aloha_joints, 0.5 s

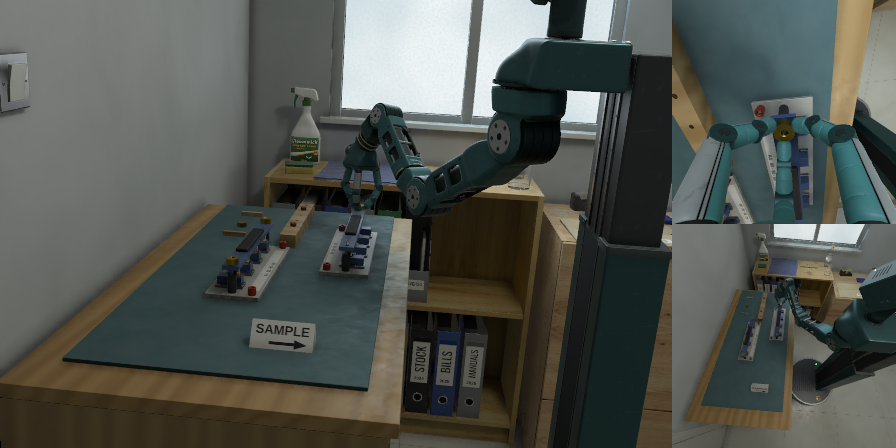R joints 58 52 79 14 -93 164, 407 -474 949, 0 1 -100, -80 59 0, 23, tips 0 -20 152, 17 10 152, -17 10 153. Torso joints 583. Base. Camera 277 1351 1409, 10 -96 -27, -99 -12 5
[1.016, 0.908, 1.376, 0.246, -1.626, 2.864, 0.16, 0.000, -0.020, 0.152, 0.017, 0.010, 0.152, -0.017, 0.010, 0.153, 0.583, 0.000, 0.000, 0.000]

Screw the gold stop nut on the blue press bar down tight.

[1.091, 1.064, 1.015, 0.732, -1.862, 2.023, 0.22, 0.000, -0.024, 0.152, 0.022, 0.013, 0.152, -0.021, 0.013, 0.153, 0.583, 0.000, 0.000, 0.000]
